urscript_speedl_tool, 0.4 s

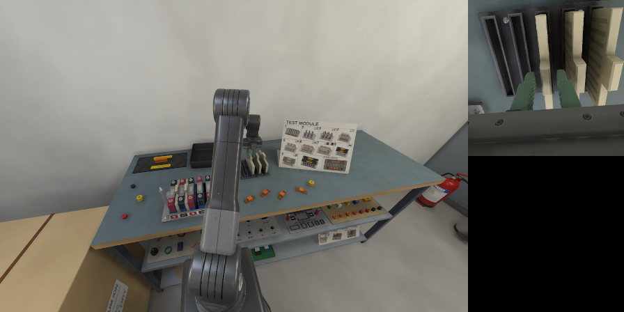R 99 582 742, 0 100 0, 98 0 20, 28. Base. Head -11 38. Camera 684, 0 62 79, 100 0 0

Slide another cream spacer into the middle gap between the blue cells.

speedl(in_tool([0.000, 0.001, 0.001, 0.00, 0.02, 0.00]), a=5)
rq_move(236)
set_base([0.000, 0.000, 0.000])
set_head([0.00, 0.00])
